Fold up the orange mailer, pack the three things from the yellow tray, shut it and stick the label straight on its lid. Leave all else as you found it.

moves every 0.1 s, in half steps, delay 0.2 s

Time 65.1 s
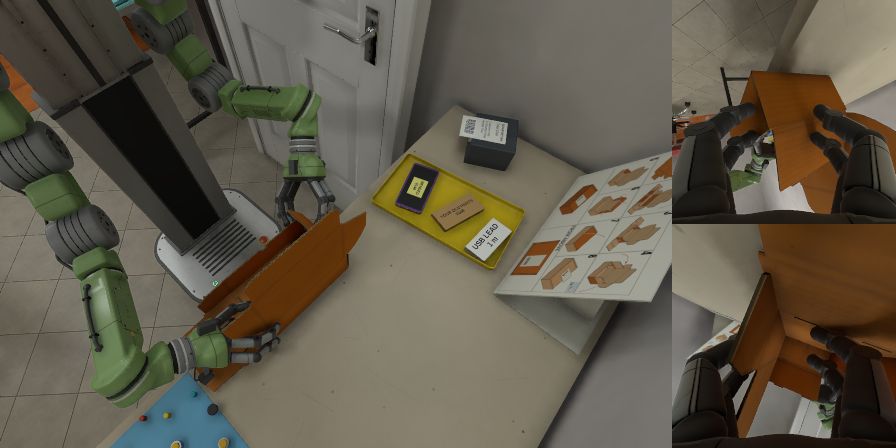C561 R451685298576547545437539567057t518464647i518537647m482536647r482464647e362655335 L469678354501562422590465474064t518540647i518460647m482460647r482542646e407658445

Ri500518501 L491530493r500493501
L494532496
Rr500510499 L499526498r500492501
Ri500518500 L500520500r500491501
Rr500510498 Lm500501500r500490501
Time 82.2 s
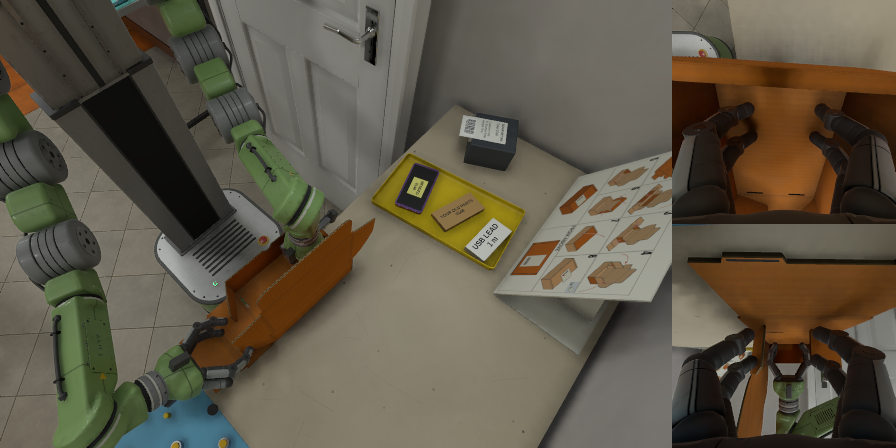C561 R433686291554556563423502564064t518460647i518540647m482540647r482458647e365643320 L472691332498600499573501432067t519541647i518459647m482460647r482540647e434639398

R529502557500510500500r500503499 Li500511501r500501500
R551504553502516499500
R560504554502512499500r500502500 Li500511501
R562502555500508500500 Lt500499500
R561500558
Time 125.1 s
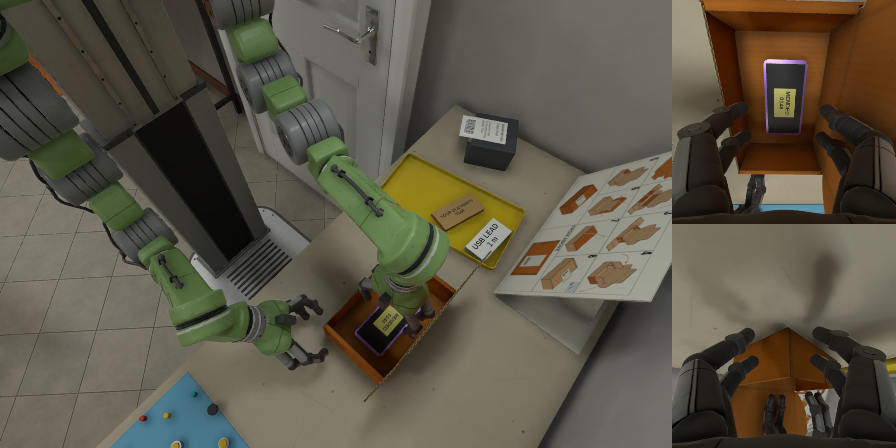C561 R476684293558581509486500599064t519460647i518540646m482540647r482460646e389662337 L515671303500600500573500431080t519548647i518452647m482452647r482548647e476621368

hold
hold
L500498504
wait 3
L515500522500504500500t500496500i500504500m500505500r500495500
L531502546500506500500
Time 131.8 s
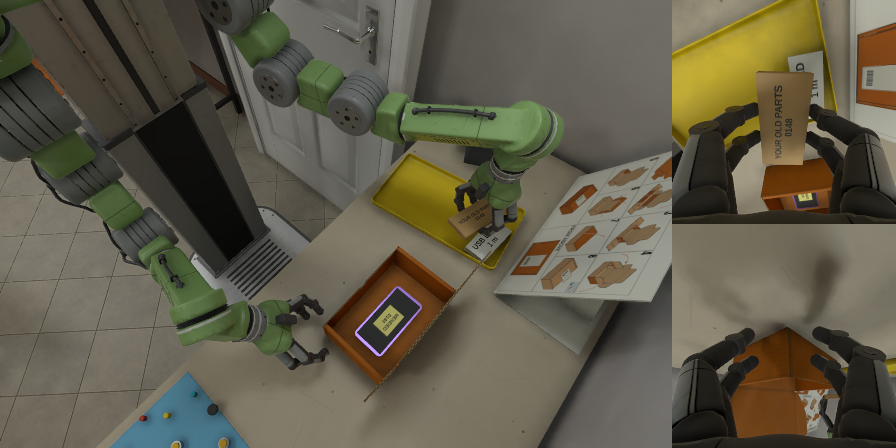C561 R476684293558581509486500599064t519460647i518540646m482540647r482460646e389662337 L566670348500600501555501417050t519533647i518466647m482466646r482533646e501623388

L417492481497492499500
L404498475500490500500
L413500452500490500500
L422502432501492502500
L426504421501492502500
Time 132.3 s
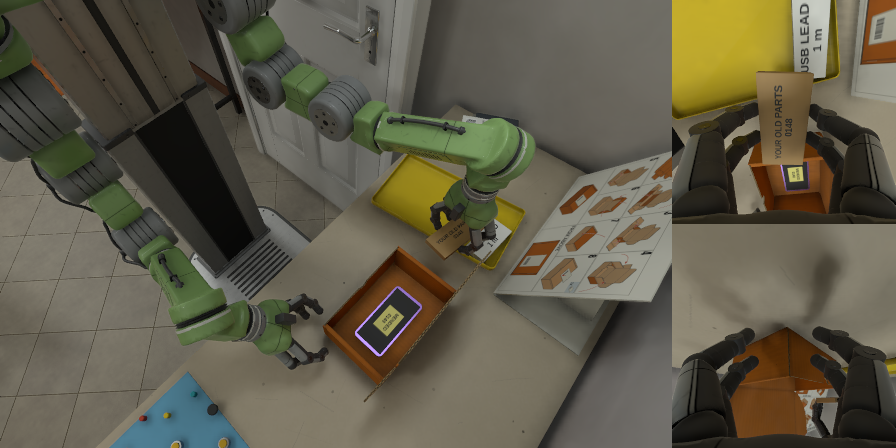C561 R476684293558581508486500599064t519460647i518540646m482540647r482460646e389662338 L544669336501600500563499422050t519533647i518466647m482466646r482533646e488625385

L428502421500492500500
L428500421498490501500
L429498423498490501500
L429498423498492501500
L434500431498492501500
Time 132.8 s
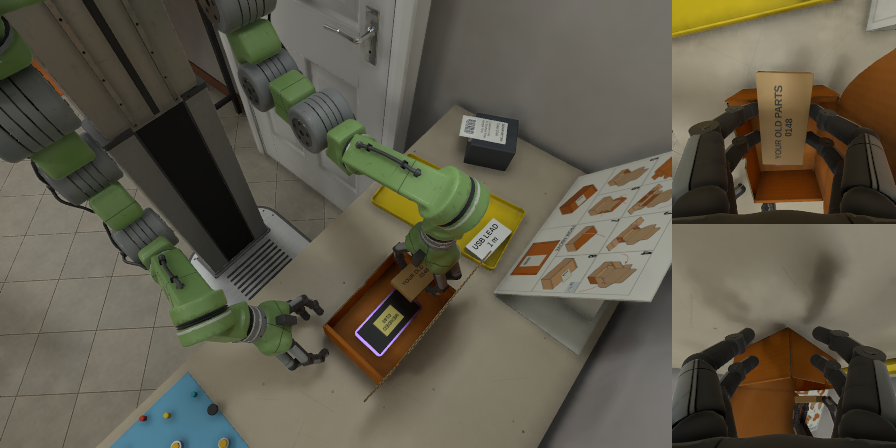C561 R476684293558581509486500599064t519460647i518540646m482540647r482460646e389662338 L527670316500600500569500427050t519533647i518466647m482466646r482533646e480623376

L445500442498494501500
L463500461500496500500
hold
hold
L500498504498500501500
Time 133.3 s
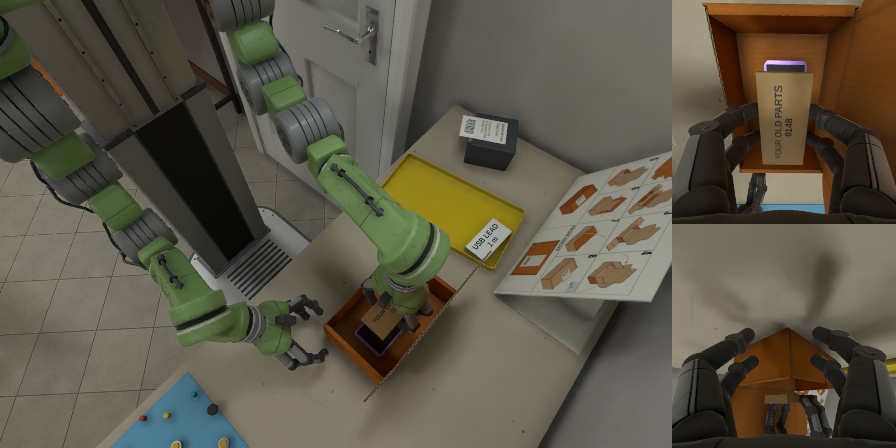C561 R476684292558581509486500599064t519460647i518540646m482540647r482460646e389662338 L515670302501600501572500431050t519533647i518466647m482466646r482533646e476620368

hold
hold
hold
L501498502
hold
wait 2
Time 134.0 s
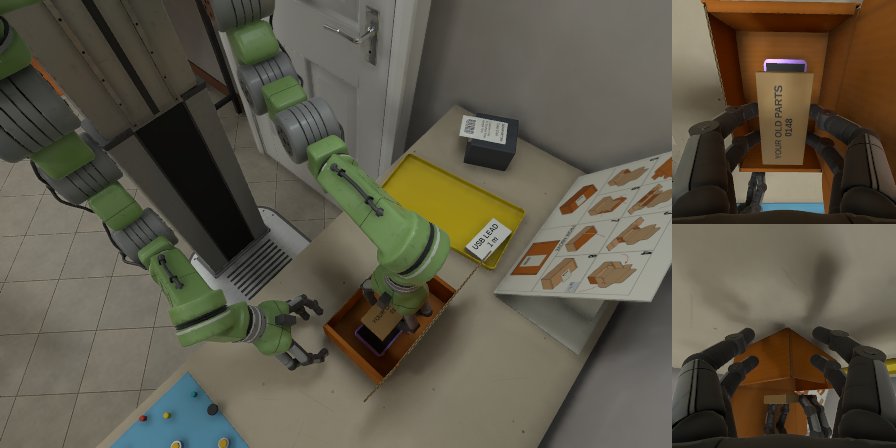C561 R476684293558581509486500599064t519460647i518540646m482540647r482460646e389662337 L515670302500600500572500431050t519533647i518466647m482466646r482533646e476620368

L498516505
L498536505
L498552505
L498560505
L498560505
L499550503
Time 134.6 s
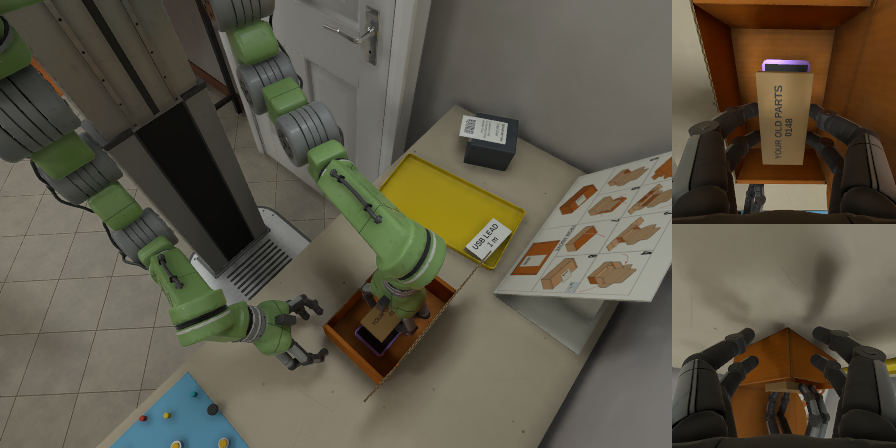C561 R476684293558581509486500599064t519460647i518540646m482540647r482460646e389662337 L515679303500600500572500431050t519533647i518466647m482466646r482533646e476626369

L499534503
L499518503
L499508503
hold
hold
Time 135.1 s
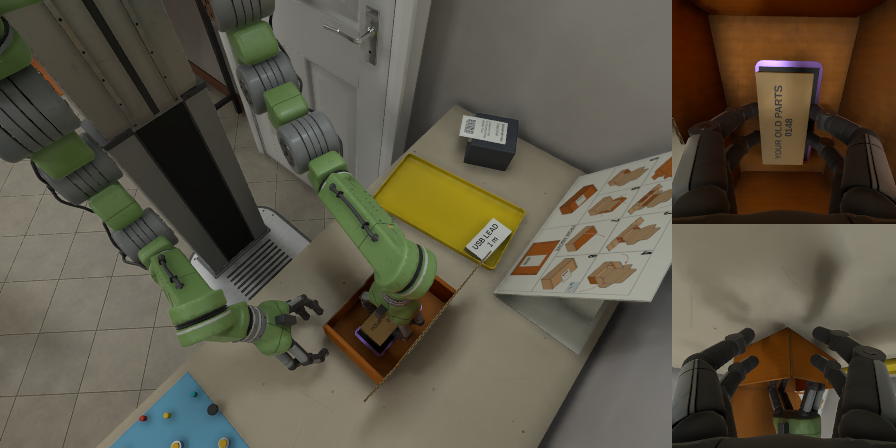C561 R476684293558581509486500599064t519460647i518540646m482540647r482460646e389662338 L515689303500600500572500431050t519533647i518466646m482466646r482533646e475630370

Lt500495499i500508499m500507499r500492499
Lt500499500i500500501m500500501r500499500
Lt500501500i500499500m500499500r500501500
Lt500502500i500499500m500499500r500502500
Lt500502500i500498500m500498500r500502500
Lt500503500i500498500m500497500r500503500
Lt500503500i500497500m500497500r500504500
Lr500504500
Lm500499500r500504500
Lr500504500
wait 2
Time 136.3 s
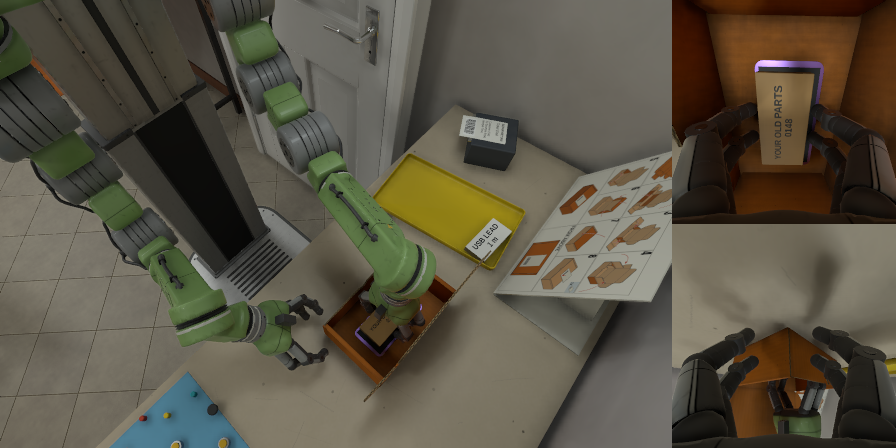C561 R476684293558581509486500599064t519460647i518540646m482540647r482460646e389662337 L515689303500600500572500431060t519538647i518461647m482462647r482539646e475630370

L498492501
L498480501
L499458503r500499501
L499434503r500498500
L499426503
L499432503
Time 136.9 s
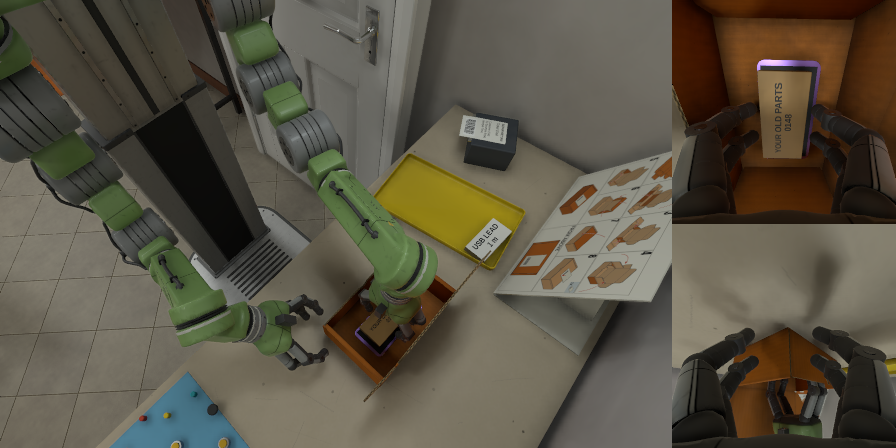C561 R476684292558581509486500599064t519460647i518540646m482540647r482460646e389662337 L515683303500600500572500431061t519538647i518461647m482462647r482540647e475626370

L499452503
L500478500
hold
hold
hold
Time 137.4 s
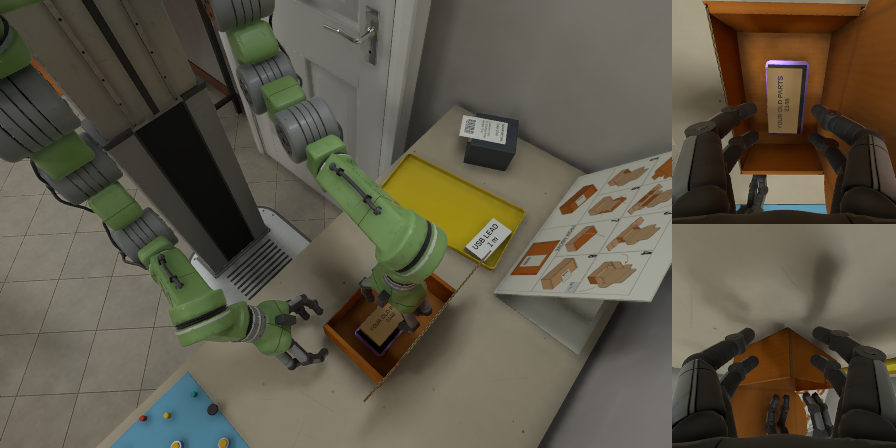C561 R476684293558581509486500599064t519460647i518540646m482540647r482460646e389662337 L515671303500600500572500431061t519538647i518461647m482462647r482539646e476621369

L515498522t500502500i500498500m500498500r500502500
L535498544
L551496564t500502500
L561496575
L565496580
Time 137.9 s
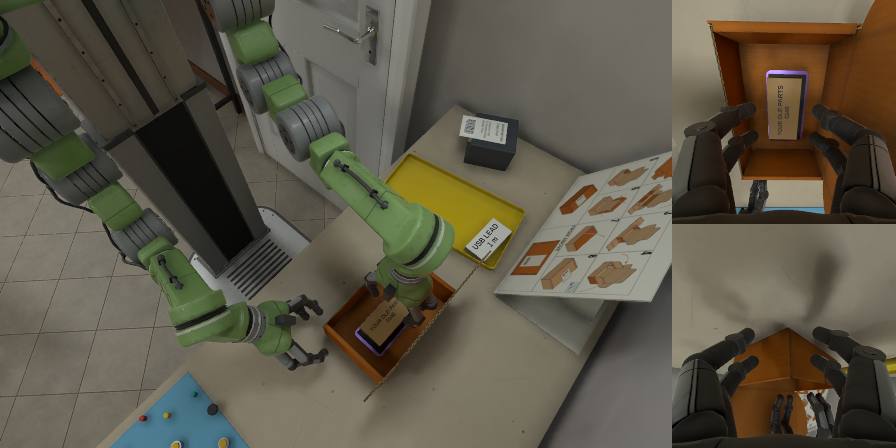C561 R476684292558581509486500599064t519460647i518540646m482540647r482460646e389662337 L522671311500600500572500431064t519540647i518460647m482460647r482540646e478622374

L565498580500502500500e526512535
Re500496500 L565498578e528516532
L566496575
L572496564
L578498551
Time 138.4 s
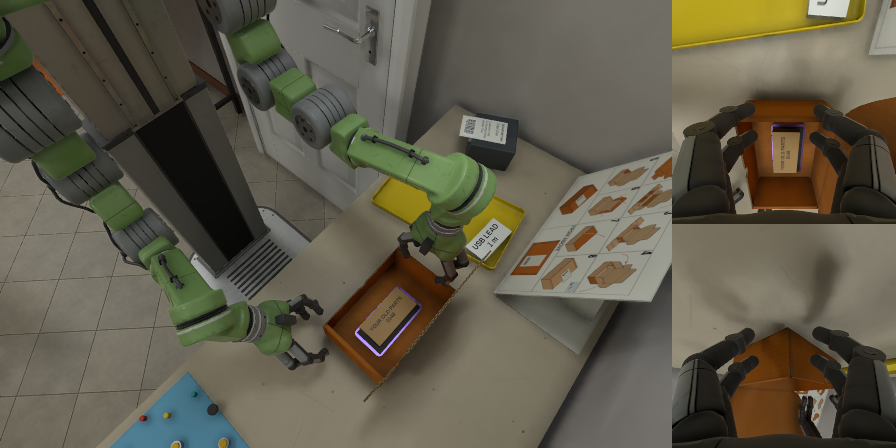C561 R476684293558581509486500599064t519460647i518540646m482540647r482460646e389662338 L540670332500600499572500430064t519540647i518460647m482460647r482540646e485625384

L587498530502502499500
L593504517
L592512526
L582520541
L565522541
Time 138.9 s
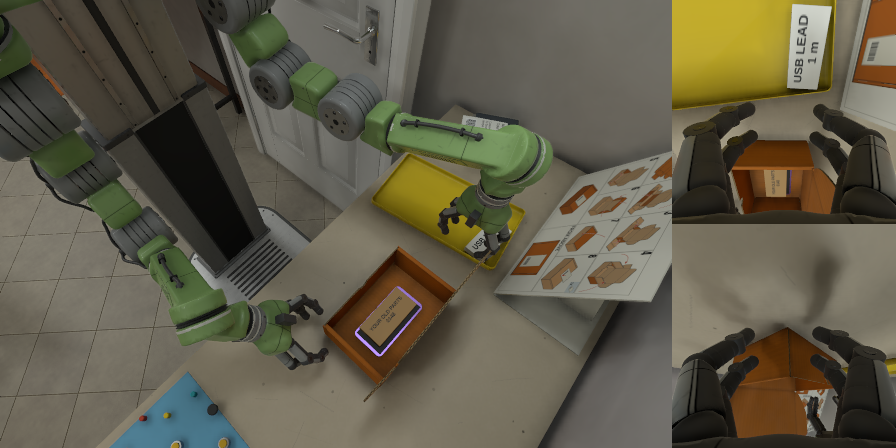C561 R476684293558581509486500599064t519460647i518540646m482540647r482460646e389662338 L562671340499600500571501429064t519540647i518460647m482460647r482540646e501620384

L548518535
L525510520
hold
hold
hold
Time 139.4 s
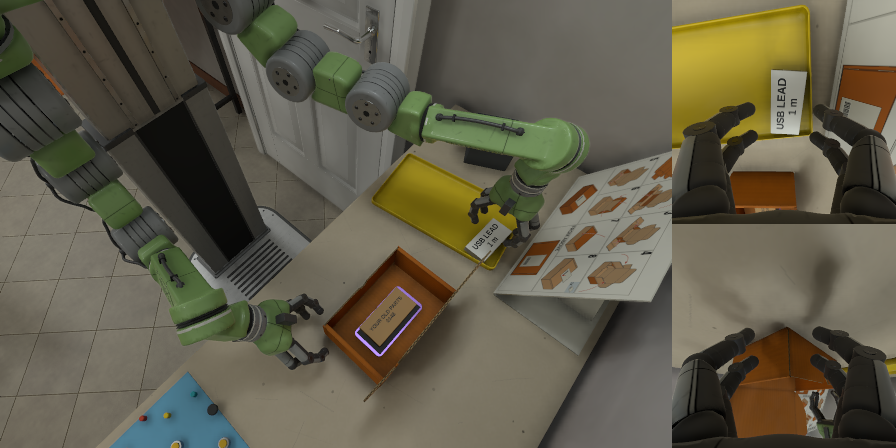C561 R476684293558581509486500599064t519460647i518540646m482540647r482460646e389662338 L575676349499600500571501430064t519540647i518460647m482460647r482540646e508619386

hold
hold
hold
L496498500
hold
hold
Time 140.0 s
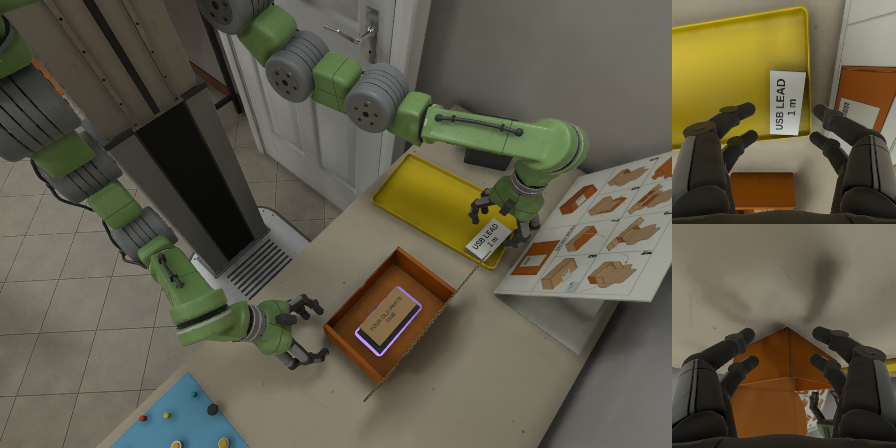C561 R476684293558581509486500599064t519460647i518540646m482540647r482460646e389662338 L575676348500600500571500430064t519540647i518460647m482460647r482540646e508619386

hold
L498516501500502500500
L499534503500504500500
L499544503499504498500
L498544501
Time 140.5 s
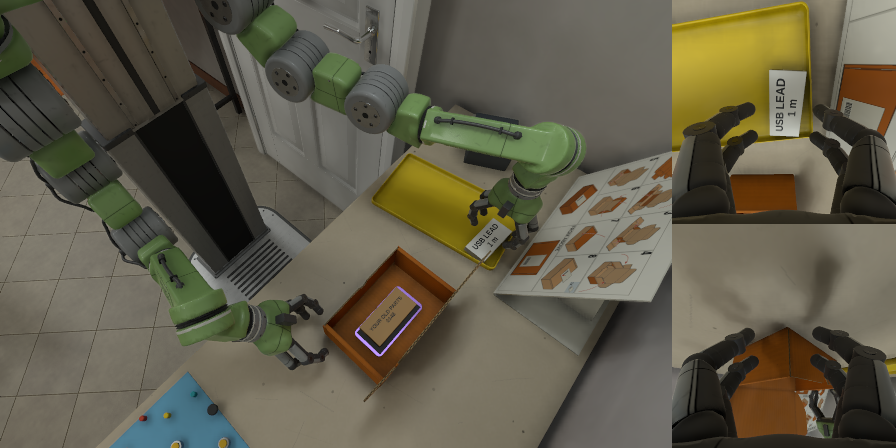C561 R476684293558581509486500599064t519460647i518540646m482540647r482460646e389662338 L575680349499600500570501428064t519540647i518460647m482460647r482540646e508620386

L494538502500502500500
L495524504
L491512510
L484504515
L481504518
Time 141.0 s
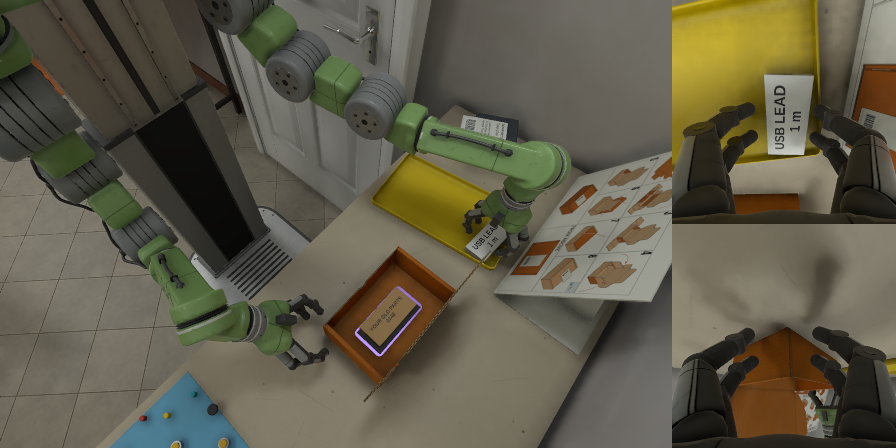C561 R476684293558581509486500599064t519460647i518540646m482540647r482460646e389662338 L574688350500600500569500427066t519542647i518460647m482460647r482540646e507625387

L483506517
L489508511t500498500
L493512505t500497500
L496514501t500496500
L496518501t500496500
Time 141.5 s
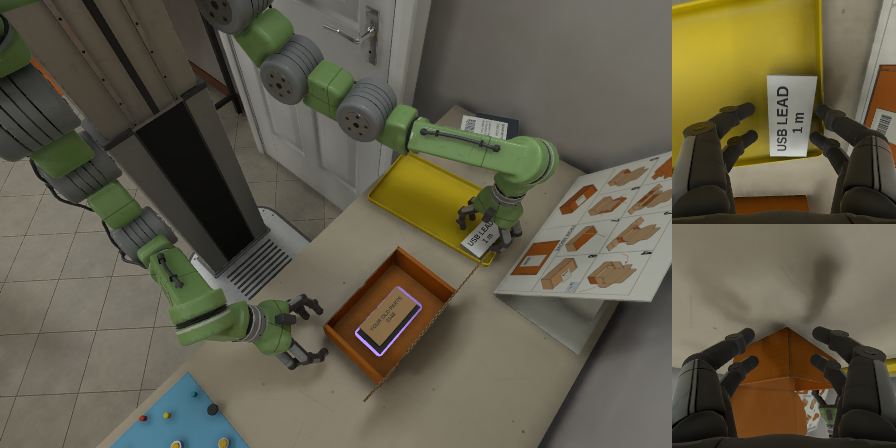C561 R476684293558581509486500599064t519460647i518540646m482540647r482460646e389662338 L572689352501600499569499427067t519543646i518460647m482460647r482540646e504629389

Lt500496500
L495516504t500497501
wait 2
L495510504
L494504502
L496498500
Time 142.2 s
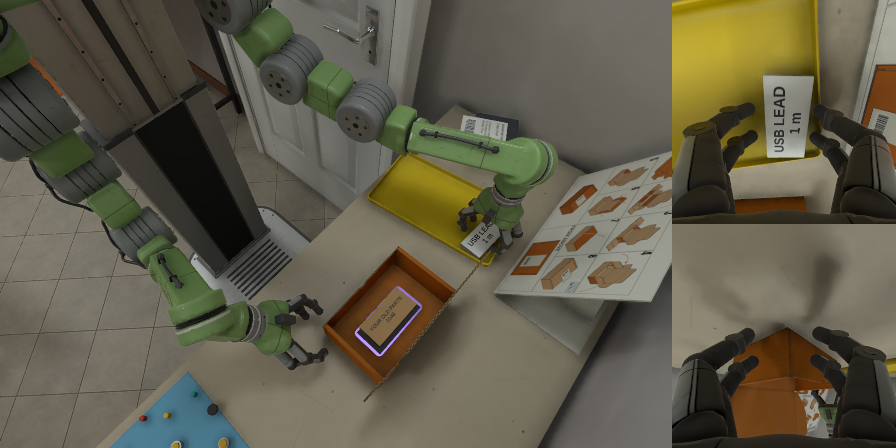C561 R476684293558581509486500599064t519460647i518540646m482540647r482460646e389662338 L573689351502600499569498427064t519540646i518460647m482460647r482540646e504629389

L492494497
L486494492t499499501
L481498490
L483500496t499500500
L486502503
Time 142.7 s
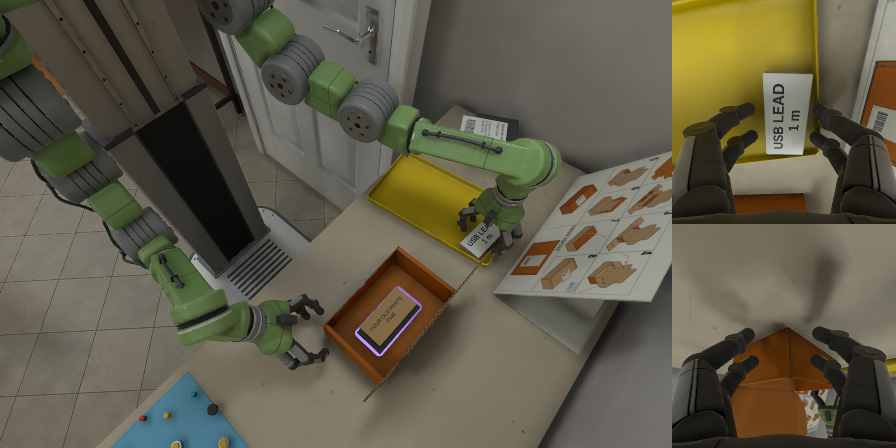C561 R476684293558581509486500599064t519460647i518540646m482540647r482460646e389662338 L572688350500600500569500427063t518539647i518460647m482460647r482540646e504628388

L487504510
L485502512t500499500
L486502514
L489504511
L495508504t501497499
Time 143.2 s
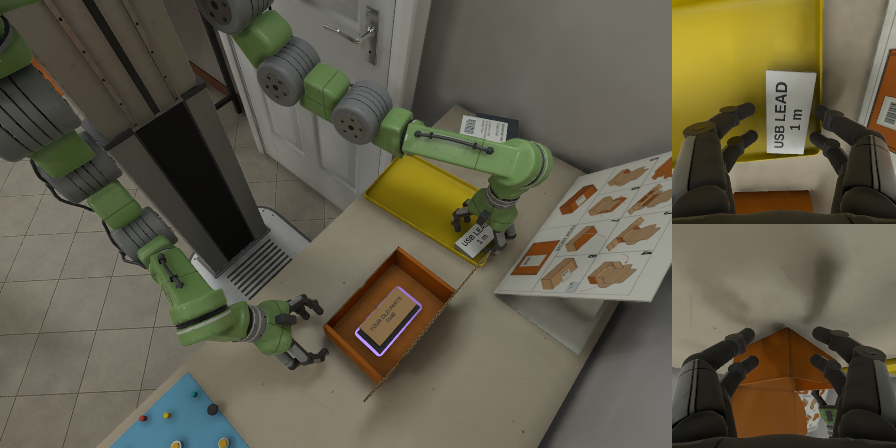C561 R476684293558581509486500599064t519460647i518540646m482540647r482460646e389662338 L568688351500600500569499427066t518542647i518460647m482460647r482540646e501631390

L502512499
L502516499
L500518500
hold
Lt500501501r500503501
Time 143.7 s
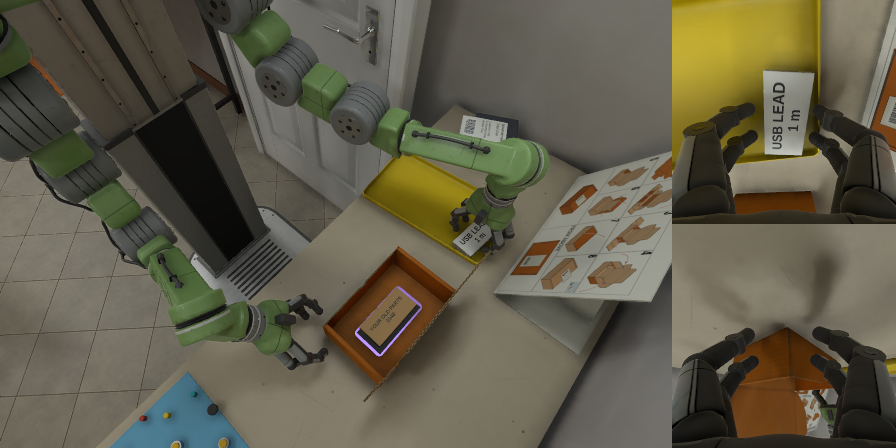C561 R476684293558581509486500599064t519460647i518540646m482540647r482460646e389662338 L568689351501600499569499427063t518539646i518460647m482460647r482538646e501631389

Lr500504501
Lt500502502r500505501
Lt500504502i500498500m500498500r500507501
L497514503t500511502i500493500m500493500r500514501
L497512503t500519501i500487500m500487500r500522500
L499510503t501525500i500485500m500485500r500529499
L498508501t501523498r500527497
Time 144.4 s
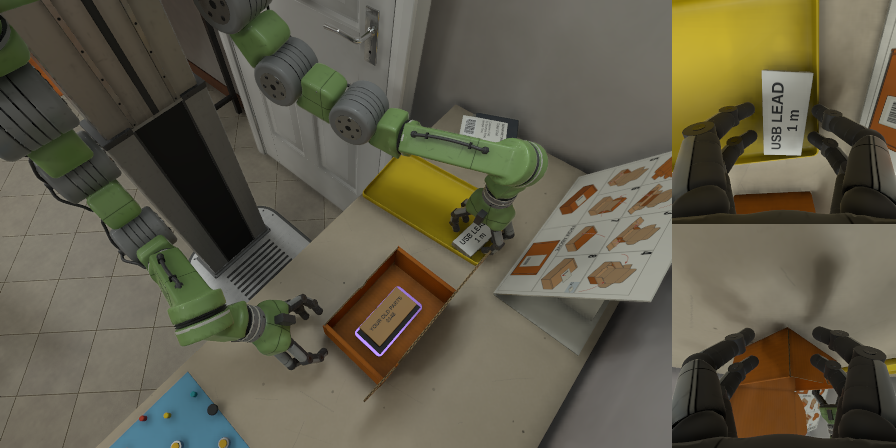C561 R476684293558581509486500599064t519460647i518540646m482540647r482460646e389662338 L568689351502600499569498427069t518541647i518456647m482456647r482540647e501631389

L498508501t500517497r500520496
Lt500509498
Lt500503500r500504499
L498504501501500502500t500499501r500499500
L496504501498500501500t499492502i500502500m500502500r500497502
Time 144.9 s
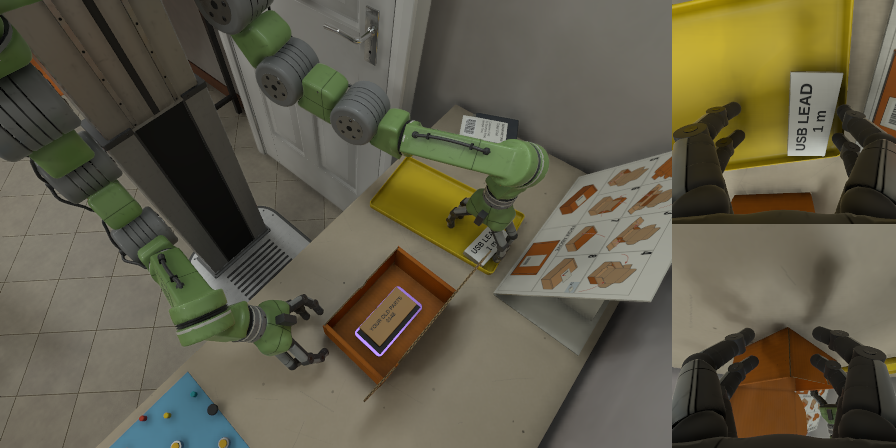C561 R476684293558581509486500599064t519460647i518540646m482540647r482460646e389662338 L568689351501600499569499427109t519568645i518443647m482444647r482570644e501631389

L497506503497500499500t499480503i500515501m500515501r500480505
L497506503494500496500t499467501i500533498m500533498r500461503
L495508504493500494500t500456497i500548491m500548491r500445496
L494510507494500496500t500500499i500487499m500487499r500503498
L494510507497500497500t500516500i500471501m500471501r500521498
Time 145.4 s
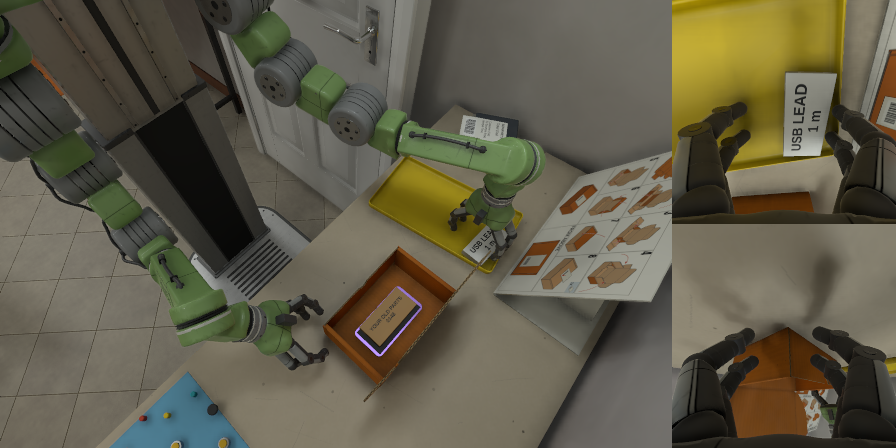C561 R476684293558581509486500599064t519460647i518540646m482540647r482460646e389662338 L569689350506600494569492428055t518543647i518472646m482471646r482536648e498635392

L497508503t500523500i500464500m500464500r500525498
Lt500517499i500482498m500481498r500519497
Lt500503499i500489498m500487498r500519497
Lt500497500i500495499r500518497
Lt500495501r500517498
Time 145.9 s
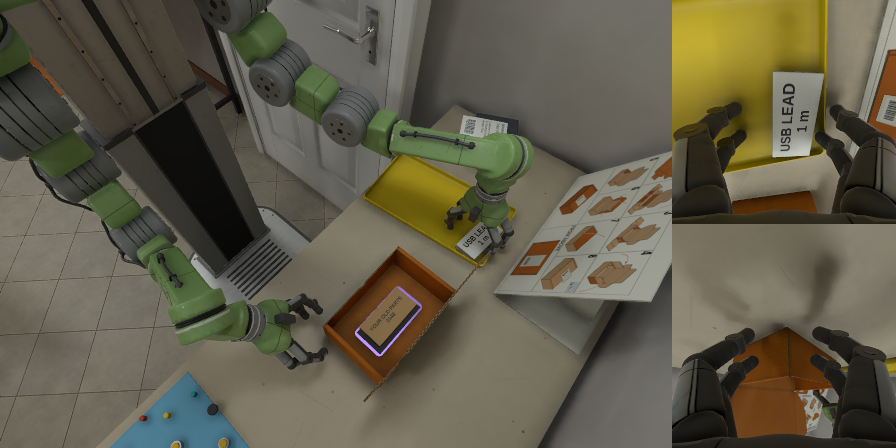C561 R476684293558581509486500599064t519460647i518540646m482540647r482460646e389662338 L568690351507599493568490428105t518562646i518441646m482442646r482551647e497636393

Li500498500m500497500r500516497
Lt500495501i500504501m500504501r500501500
L496506501497500499500t500497500i500511501m500513501r500490500
L495508504i500514501m500515501r500488500
L494508507t500499500i500514501m500515501r500488500
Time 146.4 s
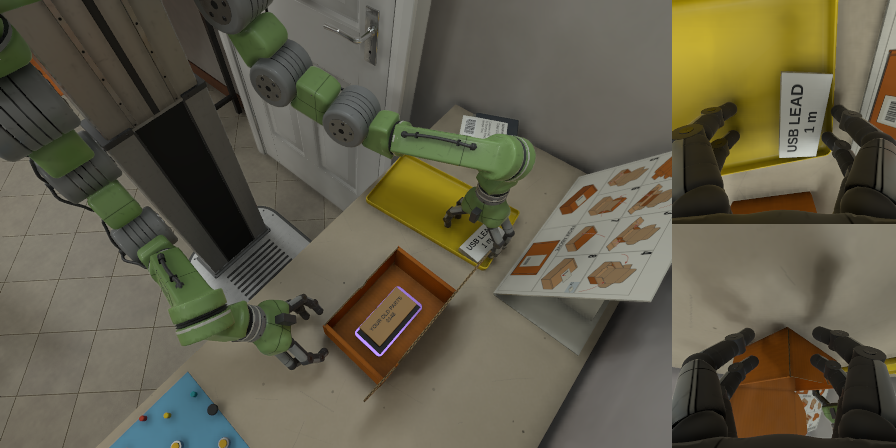C561 R476684293558581509486500599064t519460647i518540646m482540647r482460646e389662338 L568690351507599493568490428103t518559646i518440646m482439646r482555647e496636393

L494508507i500514501m500514501r500495500
L494508507t500499501i500513501m500513501r500495500
L492510507i500506500m500506500r500495500
L492508507i500505500m500505500
L492508507t500498500i500505500m500504500
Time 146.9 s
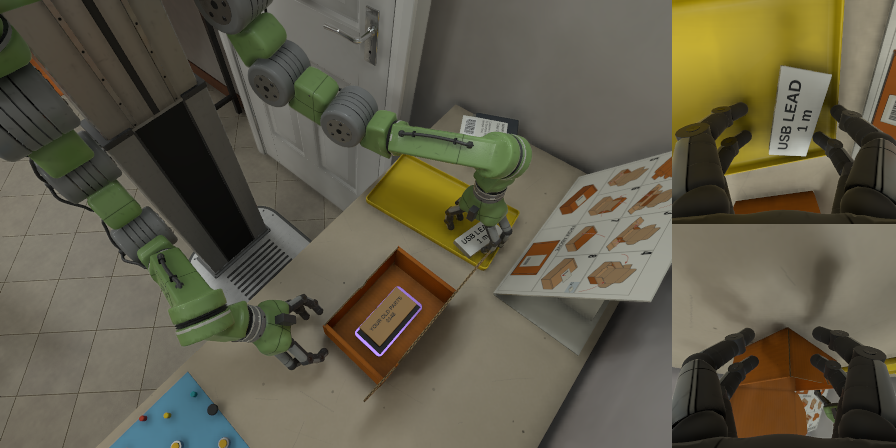C561 R476684293558581509486500599064t519460647i518540646m482540647r482460646e389662338 L567690352507599493568490428089t518561646i518455646m482456646r482542647e495638394

L493508509t500478500i500521498m500520498r500480497
L493508509t500463497i500538490m500538490r500462489
L494506507t500455492i500549482m500548482r500452481
Lt500471493i500532487m500542484r500460483
L500500500503500503500t500482497i500520494m500532491r500470490
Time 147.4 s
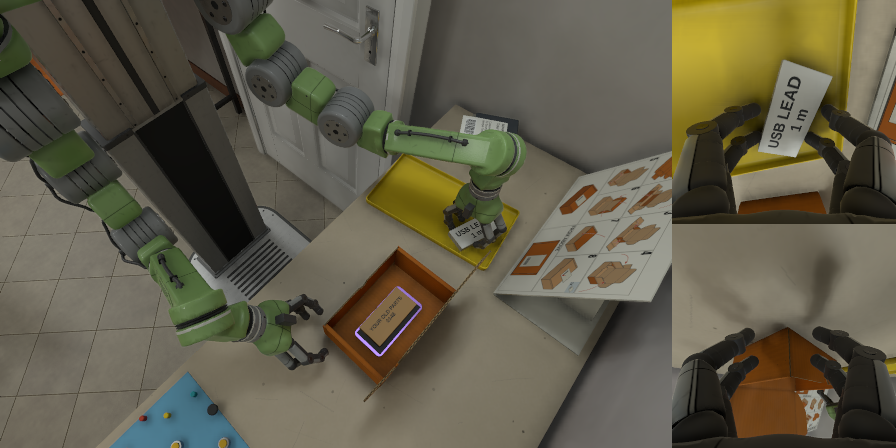C561 R476684293558581509486500599064t519460647i518540646m482540647r482460646e389662338 L565691354507599492568489428048t518540647i518476644m482467645r482531645e493639395

L501498497507500506500t500490499i500510498m500522495r500480495
L501498497507500508500t500498500i500500501m500511499r500490499
L503500497507500508500t500507500i500491502m500501500r500501500
L503502497507500506500t500509500i500487502m500497500r500506501
L501502497m500498500
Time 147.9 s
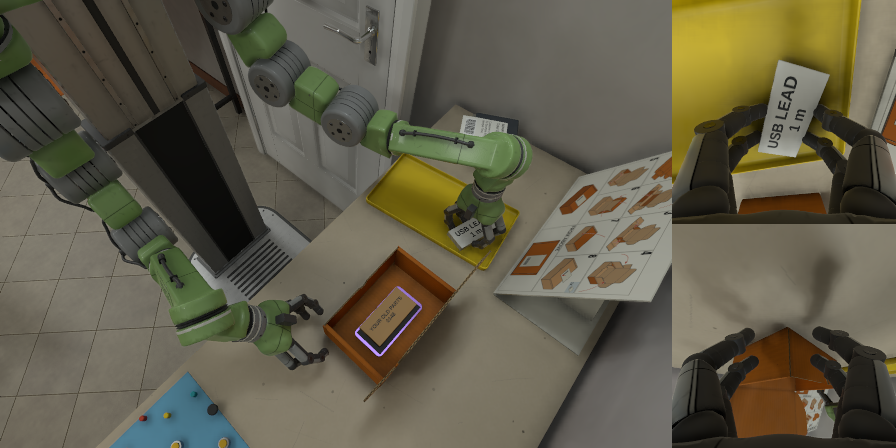C561 R476684293558581509486500599064t519460647i518540646m482540647r482460646e389662338 L565691354502600497569496427049t518540646i518474645m482466646r482530646e497635392

L500498500503500501500t500495500i500492500m500495500r500508501
L498498501i500495500
Li500496500m500497500r500504500
Li500498500r500501500
hold
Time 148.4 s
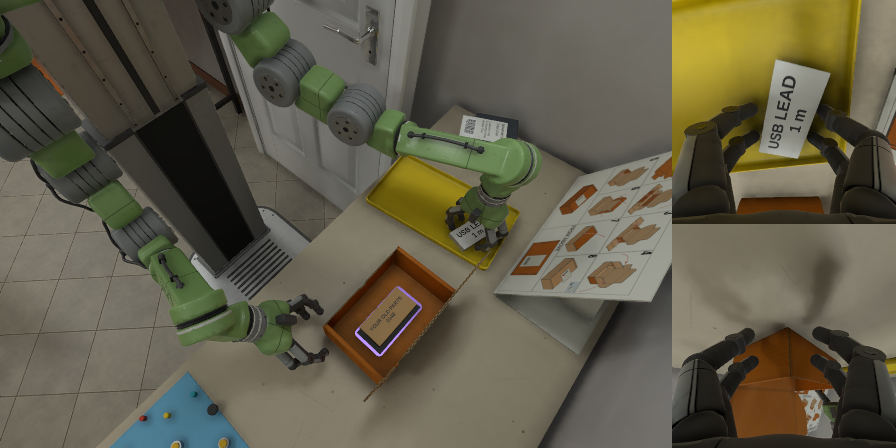C561 R476684293558581509486500599064t519460647i518540646m482540647r482460646e389662338 L566691353500600500569500427063t518540646i518461646m482461646r482539647e499633391

L498498501500502500500t500497500i500503500m500503500r500497500
L498498501500510500500t500492500i500509500m500508500r500492500
L498498501500518500500t500498500i500503500m500503500r500497500
L499498498500524500500t500494499i500508499m500508499r500492499
L499500498499526498500t500492499i500511498m500513498r500488498
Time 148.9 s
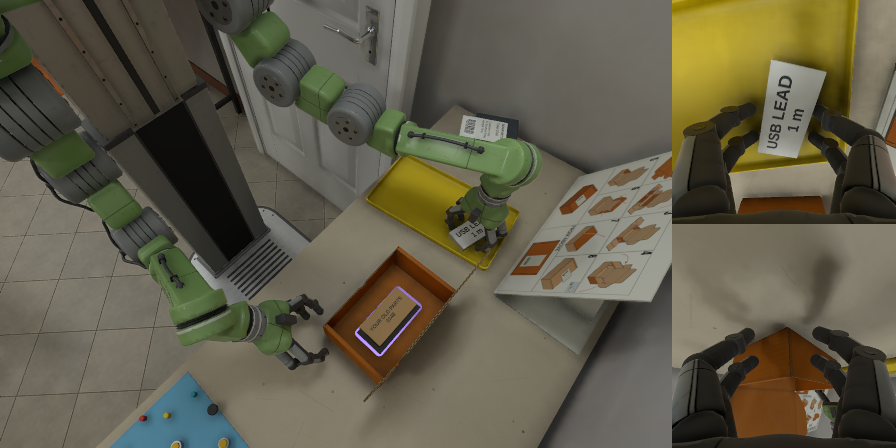C561 R476684293558581509486500599064t519460647i518540646m482540647r482460646e389662338 L566691353500600500565500424055t518535647i518465646m482464646r482536647e499633391

L497500499499518498500t500488498i500516497m500517497r500484497
L498498501500508500500
L498490501r500486497
L498478501
L498454501
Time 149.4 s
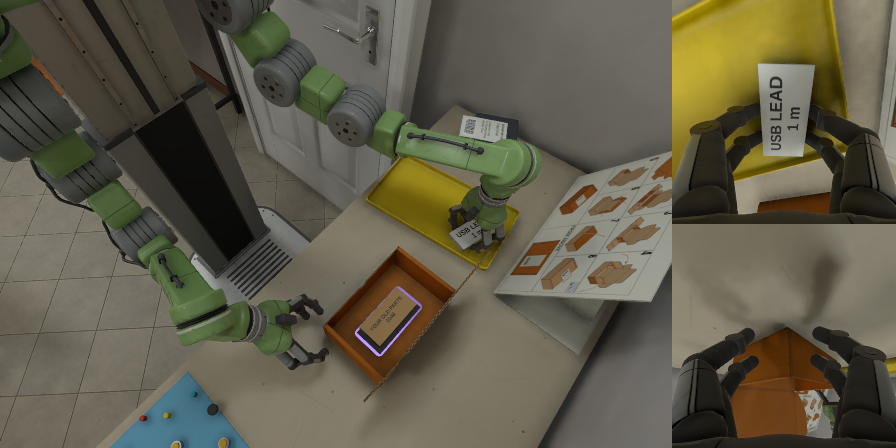C561 R476684293558581509486500599064t519460647i518540646m482540647r482460646e389662338 L566691353500600500552500415047t518532646i518469646m482469646r482532646e499633391

L497430497
L495420481500498500500
L488424459500496500500
L472442451500492500500
L453462452500490500500
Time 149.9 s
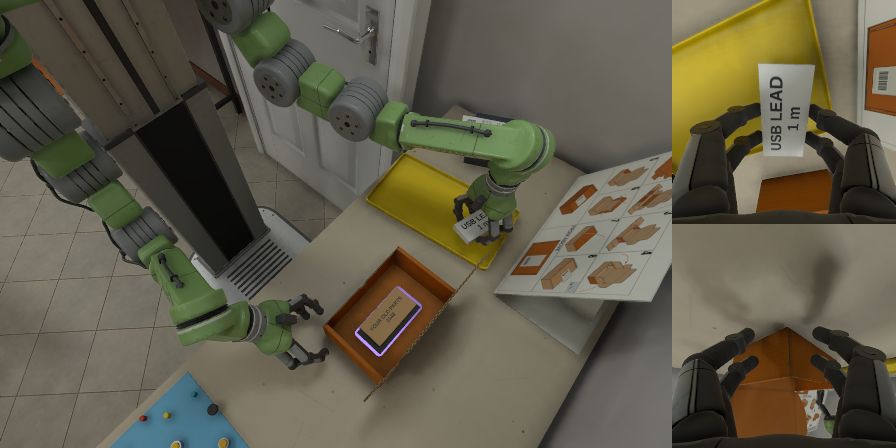C561 R476684293558581509486500599064t519460647i518540646m482540647r482460646e389662338 L565674348500600500553500415047t518532646i518469646m482469646r482532646e500625388

L427482468501490502500
L407492481501492502500
L406498468500492500500
L416500445500490500500
L425502428501490502500
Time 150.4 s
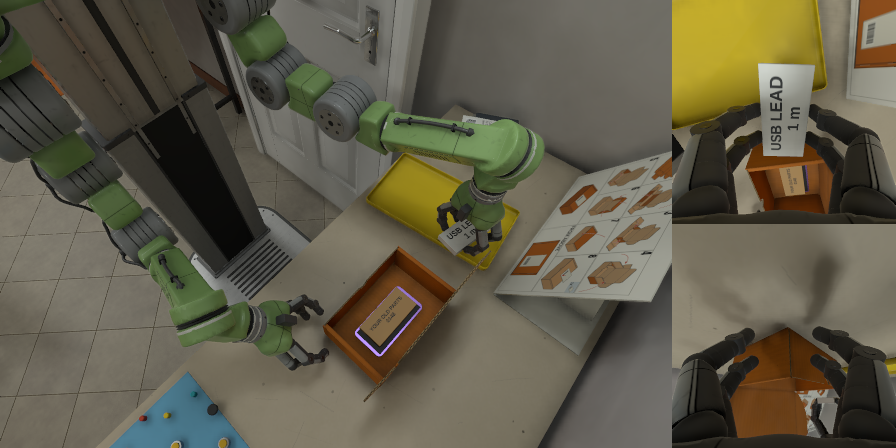C561 R476684293558581509486500599064t519460647i518540646m482540647r482460646e389662338 L549669339501600500560500420047t518532646i518469646m482469646r482532646e488625386

L426504421501490502500
L428502419499490503500
L428500421499490503500
L429498423500490500500
L430500424500492500500
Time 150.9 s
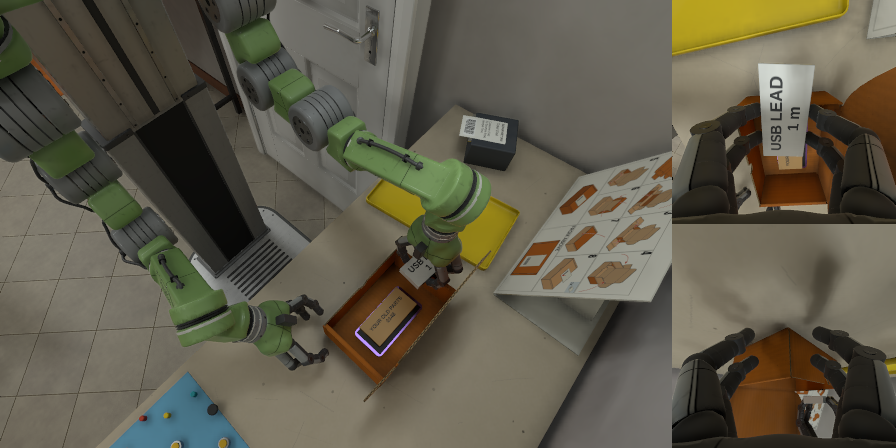C561 R476684292558581509486500599064t519460647i518540646m482540647r482460646e389662338 L528670319500600500567500426047t518532646i518469646m482469646r482532646e480623376

L440500435498492501500
L453500450498494501500
L475498473
L492498495
hold
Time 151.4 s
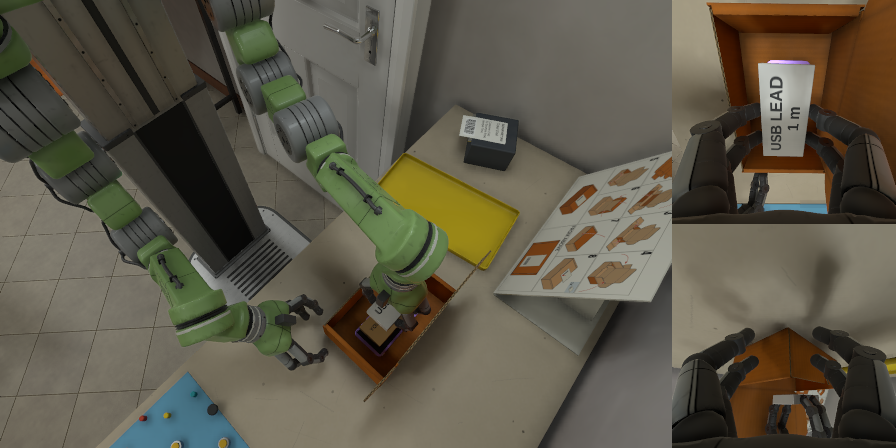C561 R476684292558581509486500599064t519460647i518540646m482540647r482460646e389662338 L513670301500600501572501431047t518532646i518469646m482469646r482532646e475619367

hold
hold
hold
hold
L501498502
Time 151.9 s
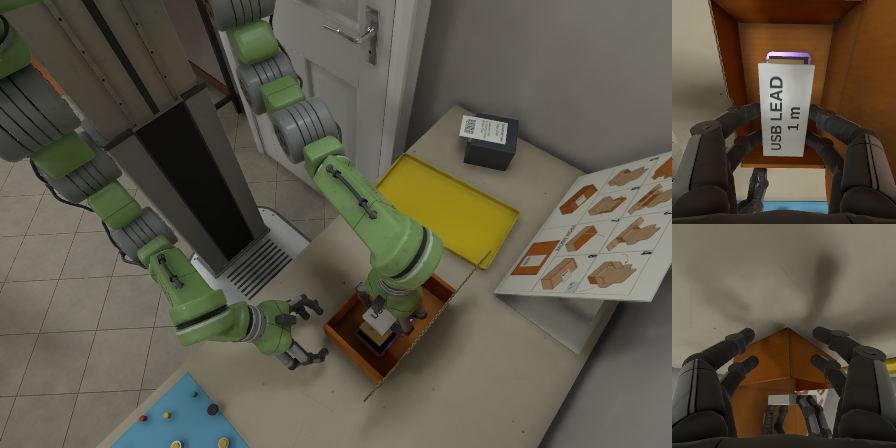C561 R476684293558581509486500599064t519460647i518540646m482540647r482460646e389662338 L513670301500600500572500431047t518532646i518469646m482469646r482532646e475620368

L501498504
hold
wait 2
L498512501
L498528501
L499544503
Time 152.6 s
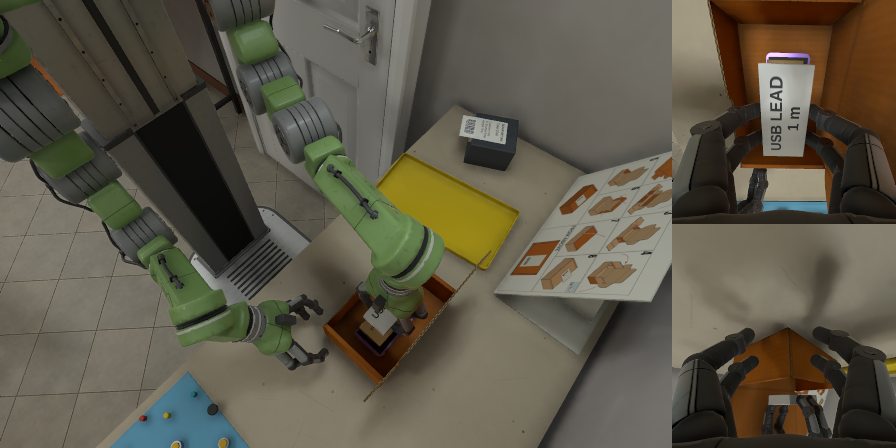C561 R476684293558581509486500599064t519460647i518540646m482540647r482460646e389662338 L513670301500600500572500431047t518532646i518469646m482469646r482532646e475620368

L501552502
L501548502
L499536503
L499522503
L499514503
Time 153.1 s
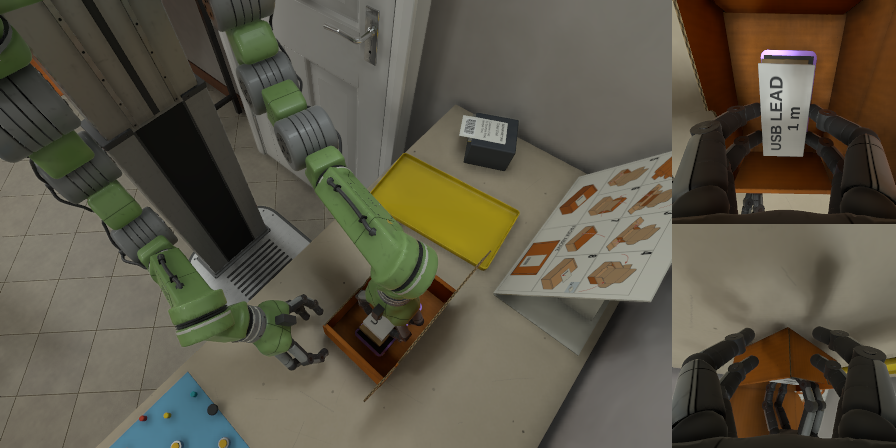C561 R476684293558581509486500599064t519460647i518540646m482540647r482460646e389662338 L513683301500600501572501431047t518532646i518469646m482469646r482532646e475626368

hold
hold
L499498503
hold
Lt500493498i500509498m500510498r500489498
Lt500498500i500503500m500503500r500496500
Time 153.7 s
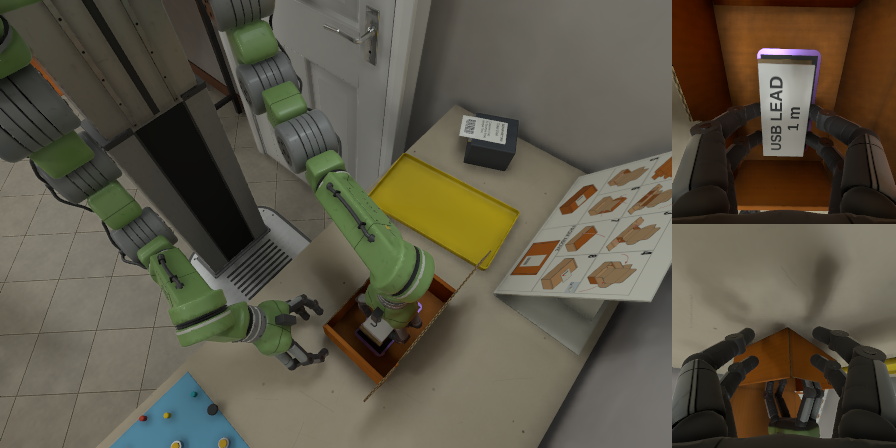C561 R476684293558581509486500599064t519460647i518540646m482540647r482460646e389662338 L513685301500600500572500431047t518532646i518469646m482469646r482532646e475627368

Lt500501500i500499500m500499500r500501500
Lt500501500i500499500m500499500r500501500
Lt500502500i500498500m500498500r500502500
Lt500502500i500498500m500498500r500502500
Lt500503500i500497500m500497500r500504500
Li500497500m500497500r500503500
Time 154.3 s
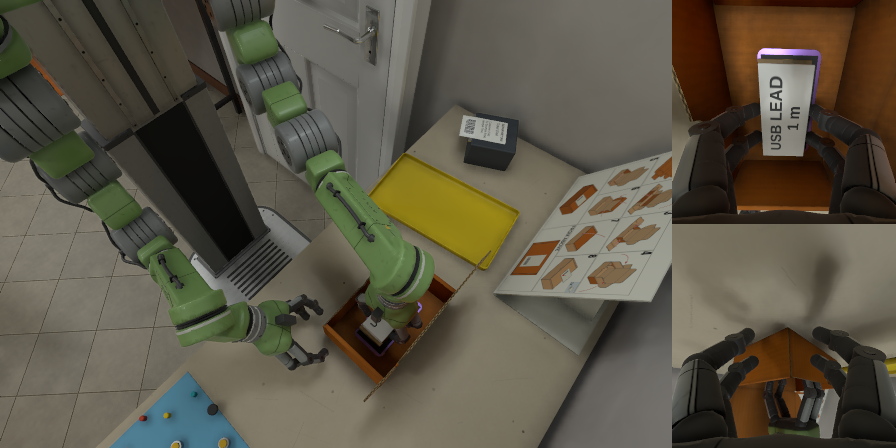C561 R476684293558581509486500599064t519460647i518540646m482540647r482460646e389662338 L513685301500600500572500431052t518535646i518467646m482466646r482534647e475627368

Lt500502500i500497500
Lm500498500
Lr500501500
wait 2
L499492503
L499482503
L499460503
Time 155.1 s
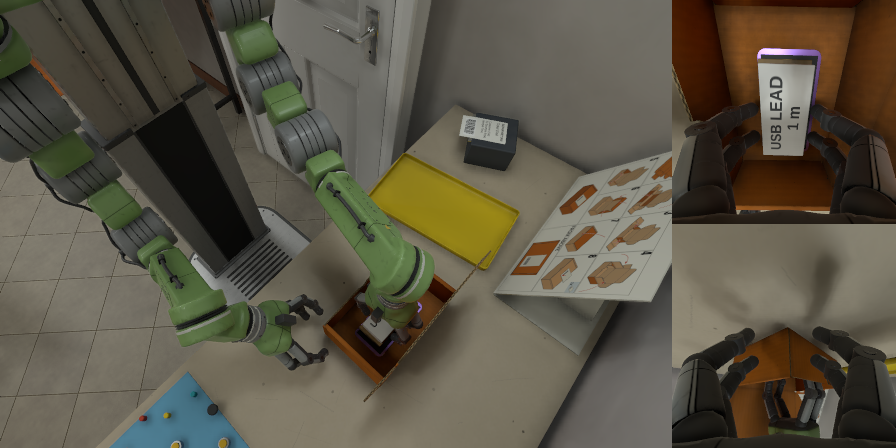C561 R476684293558581509486500599064t519460647i518540646m482540647r482460646e389662338 L513685301500600500572500431058t518537646i518463646m482463646r482537646e475627368

L499442503
L499440503
L499450503
L500470500
L500490500
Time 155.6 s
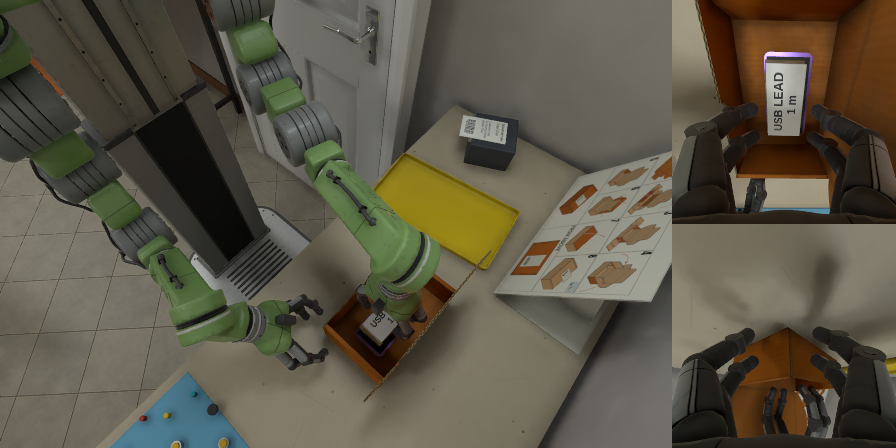C561 R476684293558581509486500599064t519460647i518540646m482540647r482460646e389662338 L513671301500600500572500431058t518537646i518463646m482463646r482537646e475621368

L499498503
hold
R498494501t500503500i500497500m500497500r500503500 L502496506498500501500t500497500i500502500m500502500r500497500
R496472489496494500500t500508500i500492500m500492500r500508500 L519490522489498504500t500492500i500508500m500508500r500492500e511518523
R495446476491486499500t500512500i500488500m500488500r500512500 L542482542478496509500t500488500i500512500m500512500r500488500
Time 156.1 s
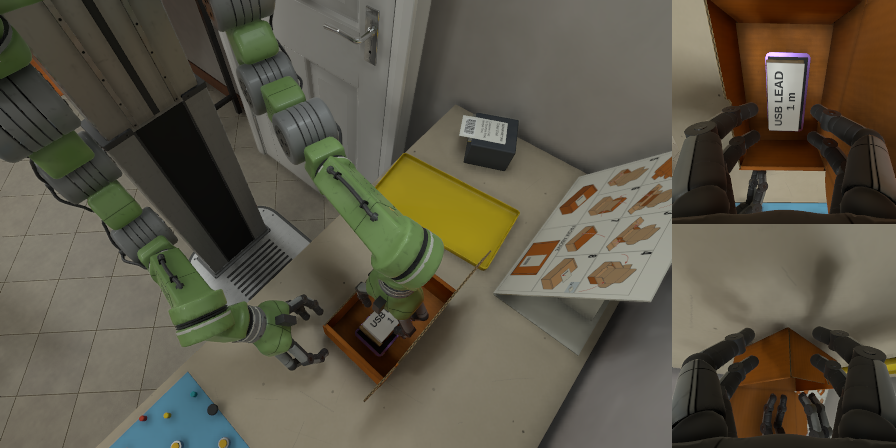C561 R476683292558581509486500599063t519460647i518540646m482540647r482460646e389662338 L513671301500600500572500431057t518537646i518463646m482463646r482537647e475620368

R497426465487482499500t500512500i500488500m500488500r500512500 L562474560466494513500t500488500i500511500m500511500r500488500
R504416455484478498500t500512500i500488500m500488500r500512500 L575468572462492517500t500488500i500511500m500511500r500488500
R527416449484476498500t500512500i500489500m500488500r500512500 L579468576460492518500t500496500i500504500m500504500r500496500
R549424444484476498500t500505500i500490500m500493500r500510500 L580468574458494519500t500492498i500512497m500512497r500488497
R557430441484476498500t500505500i500496500m500495500r500504500 L580468574458494519500t500498500i500501500m500501500r500498500
